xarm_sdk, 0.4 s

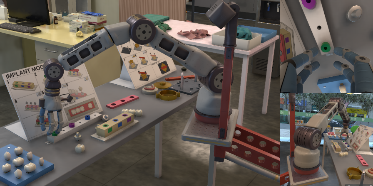R 891 438 56, 8 11 -99, -82 58 0, 33, tips 18 -25 146, 18 24 147, -18 24 147, -18 -24 147. Base. Camera 82 1785 826, 28 -88 -37, -95 -30 0
arm.set_servo_cartesian([891.3, 437.6, 55.6, -179.9, 7.6, -125.3])
arm.set_gripper_position(225)
arm.move_thumb(18.4, -24.9, 146.4)
arm.move_index(18.4, 24.5, 146.6)
arm.move_middle(-18.4, 24.5, 146.6)
arm.move_ring(-18.4, -24.5, 146.6)
base.move(0.0, 0.0, 0.0)

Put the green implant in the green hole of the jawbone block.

arm.set_servo_cartesian([892.0, 436.7, 43.0, -179.9, 7.5, -124.1])
arm.set_gripper_position(159)
arm.move_thumb(18.4, -19.9, 146.4)
arm.move_index(18.4, 19.5, 146.6)
arm.move_middle(-18.4, 19.5, 146.6)
arm.move_ring(-18.4, -19.5, 146.6)
